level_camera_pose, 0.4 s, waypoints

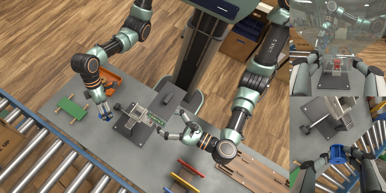R -121 763 320, 21 91 -36, 37 -42 -83, 22, tips 0 -20 145, 12 21 147, -12 17 145. L 107 704 278, -82 14 55, 56 0 83, 55, tips 0 36 145, 12 -36 147, -12 -36 147. Base. Camera 1725, 4 88 46, 100 -5 0
R470691330521591464537458417022t500500500i500500500m500500500 L527676319418514555556500583055t500500500i500500500m500500500 B500500500

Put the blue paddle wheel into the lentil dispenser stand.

R483684335542584466498463407007t500513494i500487496m500494498 L527676319418514555556500583041t500477494i500519497m500519497
